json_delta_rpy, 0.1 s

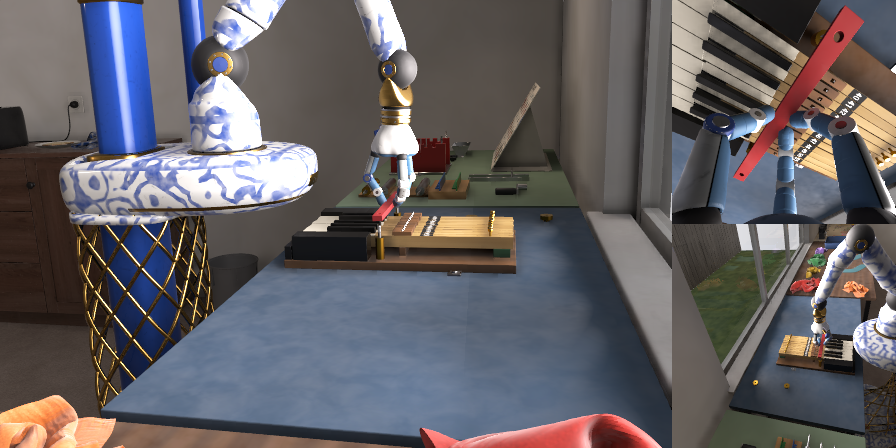R 391 25 869, -6 -1 -100, 100 -1 -6, 17, tips 0 -20 146, 10 10 144, -11 9 143. Base. Camera 603 -1296 1137, -24 94 -23, 97 23 -5

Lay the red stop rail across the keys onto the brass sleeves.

{"arm": {"grip": 0.01}}
